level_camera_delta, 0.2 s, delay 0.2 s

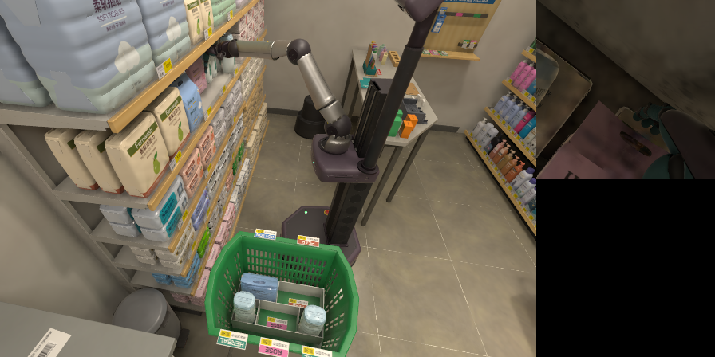R -369 474 1342, -67 74 12, -72 -68 14, 96, tips 15 -27 114, 21 122 114, 4 123 115, -13 120 113, -28 117 93. Base. Camera 1702, 1 69 72, 100 -2 0

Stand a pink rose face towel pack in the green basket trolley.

R484532501496498476500t500508505i500490507m500492507r500493505l500492507
